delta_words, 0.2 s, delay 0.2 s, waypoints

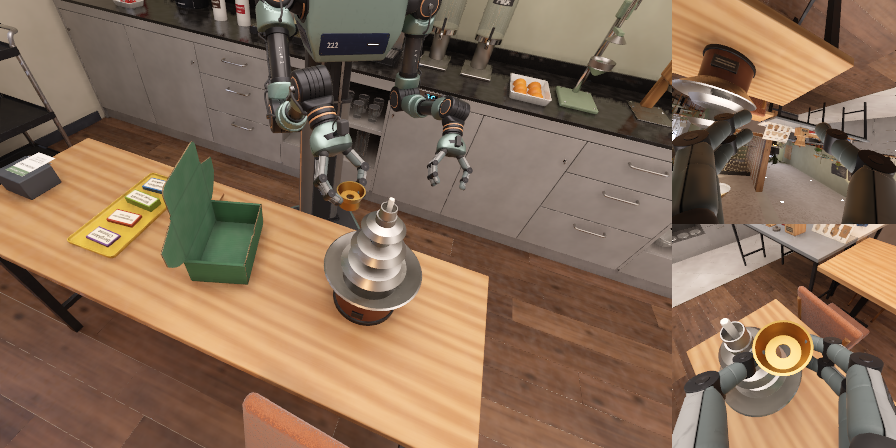R 65 433 508, 39 63 -67, -86 -2 -51, 40, tips 0 -29 145, 12 30 146, -12 26 146. L 391 577 760, -7 57 -82, 99 13 0, 70, tips 0 44 145, 12 -43 147, -12 -43 147. Base. Camera 814, 6 72 69, 100 -9 0

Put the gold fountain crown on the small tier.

R right 60 up 40 ccw 7 close 14t500525491i500478494m500481494 L right 0 close 1t500500500i500500500m500500500 B500500501
